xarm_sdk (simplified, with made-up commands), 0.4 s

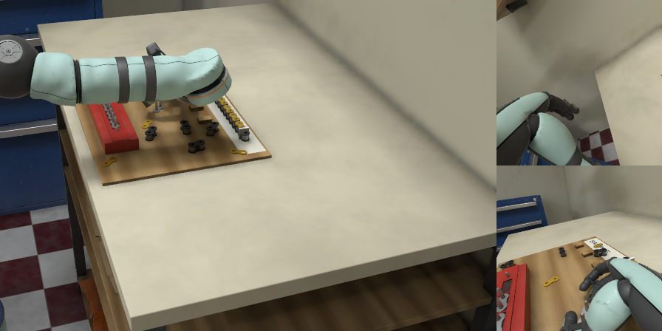R 447 -458 856, -36 68 -64, 91 42 -7, 19, tips 14 17 91, 14 61 92, 6 37 61. L 466 -56 1175, 0 0 -100, -100 0 0, 81, tips 13 10 103, 18 -89 104, 3 -90 105. Camera -212 -1378 1426, 59 60 -54, 73 -69 4
right.set_servo_cartesian([446.6, -457.8, 856.1, -173.6, -50.1, 109.8])
right.set_gripper_position(205)
right.move_thumb(13.5, 17.0, 90.8)
right.move_index(14.1, 61.5, 91.6)
right.move_middle(5.5, 36.7, 60.8)
left.set_servo_cartesian([466.0, -55.8, 1174.8, 179.8, 0.1, -90.0])
left.set_gripper_position(850)
left.move_thumb(12.7, 10.3, 103.3)
left.move_index(17.8, -89.0, 104.3)
left.move_middle(3.4, -89.5, 105.3)

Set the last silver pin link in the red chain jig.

right.set_servo_cartesian([443.4, -463.0, 860.7, -175.3, -33.0, 84.5])
right.set_gripper_position(129)
right.move_thumb(14.5, 21.5, 90.8)
right.move_index(14.2, 55.2, 91.6)
right.move_middle(5.5, 36.8, 62.2)
left.set_servo_cartesian([465.3, -55.8, 1175.0, 179.9, 0.0, -90.0])
